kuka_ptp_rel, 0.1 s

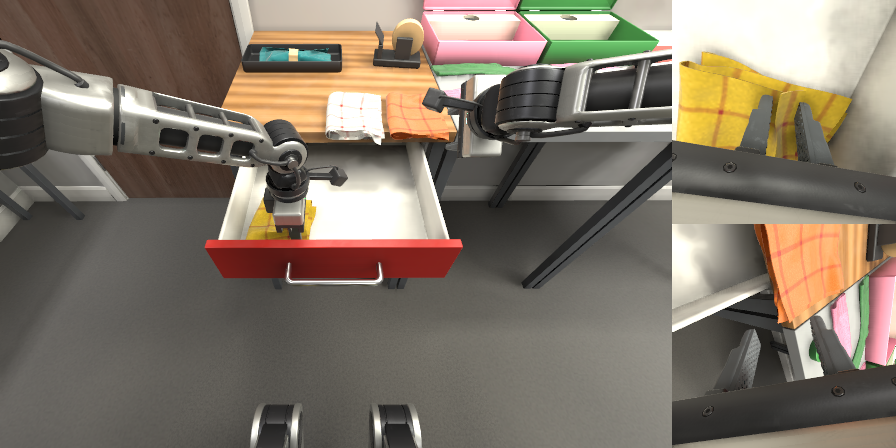R joints 106 46 -123 106 -138 49 -4, 582 -214 854, 74 1 -67, 67 1 74, 51. L joints 88 17 -119 81 -87 60 -26, 469 78 692, 0 0 -100, -100 -1 0, 23. Torso joints 306. Base. Head 0 52. Camera 115 0 1172, 62 0 -79, 0 -100 0

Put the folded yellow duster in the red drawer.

L: GRIP(21.5)
